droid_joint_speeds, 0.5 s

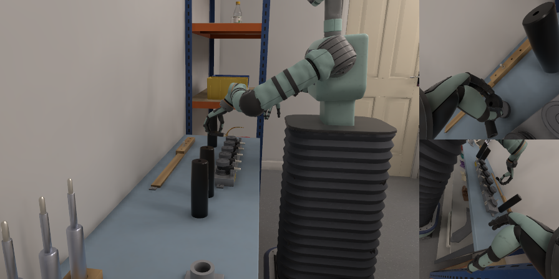R joints -37 42 33 126 111 -88 -28, 211 -416 125, 0 1 -100, 71 71 0, 81, tips 13 -8 104, 18 87 105, 3 87 105. L joints 61 16 -66 91 55 -108 116, 478 -42 118, 0 0 -100, -100 -4 0, 32, tips 13 -16 104, 18 -58 105, 3 -61 106. Torso joints 286. Base. Camera 285 1375 451, 14 -96 -25, -99 -15 1

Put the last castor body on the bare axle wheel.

[0.00, 0.00, -0.01, 0.00, -0.01, 0.00, 0.01, 0.00, 0.000, 0.000, 0.000, 0.000, 0.000, 0.000, 0.000, 0.000, 0.000, 0.28, -0.71, -0.21, -0.60, 0.09, -0.07, 0.34, 0.79, 0.001, -0.014, -0.004, 0.000, 0.009, -0.002, 0.002, 0.004, -0.002, 0.002, 0.000, 0.000, 0.000]
